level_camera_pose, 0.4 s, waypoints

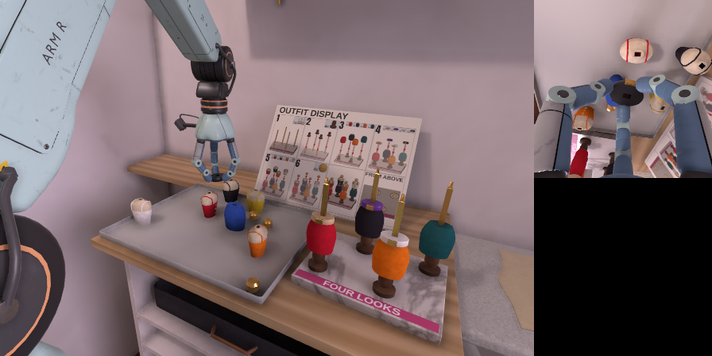R -116 253 681, 0 100 0, 72 0 69, 31, tips 0 -21 146, 22 13 146, -20 12 146. Base. Camera 385, 1 36 93, 100 -3 0
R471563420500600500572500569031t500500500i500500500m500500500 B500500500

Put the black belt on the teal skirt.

R488556412500600500549500587016t500510495i487493495m513493494
